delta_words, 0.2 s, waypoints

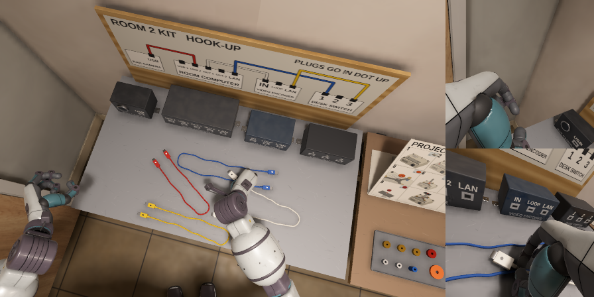R 72 1155 195, -10 99 10, 70 0 71, 0, tips 25 48 134, 28 67 136, 9 54 80. L -476 881 160, 34 69 64, 89 0 -47, 14, tips 24 -34 134, 26 -82 136, 9 -55 93. Base. Camera 1160, 0 96 28, 100 0 0

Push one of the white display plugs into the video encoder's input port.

R left 3 up 6 near 15 tipaway 0t500504498i500496498m500501499 L right 0 close 1t500500499i500500500m500500500 B500500500
